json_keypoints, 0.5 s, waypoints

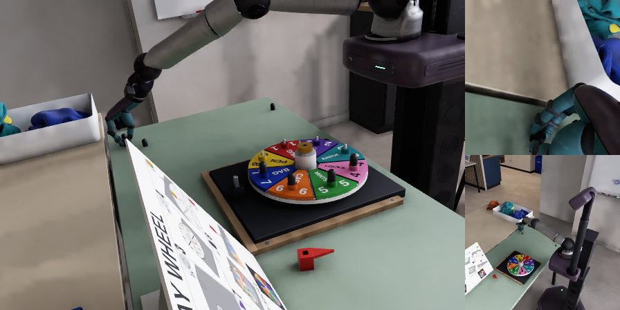R 762 -283 19, 1 0 -100, 91 -43 0, 6, tips 15 36 124, 24 56 126, 6 59 125, -10 40 62, -21 39 55. Base. Camera 758 813 448, -25 -86 -45, -93 34 -12
{"arm": {"points": [761.4, -283.1, 139.0, 750.2, -277.1, 18.9, 773.9, -288.2, 19.0], "thumb": [14.5, 36.3, 124.3], "index": [23.6, 55.9, 125.7], "middle": [5.7, 59.0, 124.9], "ring": [-9.6, 39.7, 61.6], "little": [-20.5, 39.1, 55.3]}, "base": [0.0, 0.0, 0.000]}

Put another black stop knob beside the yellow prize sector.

{"arm": {"points": [742.5, -256.2, 196.6, 733.3, -252.5, 76.6, 751.8, -260.1, 76.6], "thumb": [16.0, 49.6, 120.0], "index": [22.0, 48.9, 123.1], "middle": [5.6, 53.1, 122.6], "ring": [-9.6, 40.6, 57.4], "little": [-21.0, 40.2, 52.5]}, "base": [-0.1, -0.1, 0.000]}
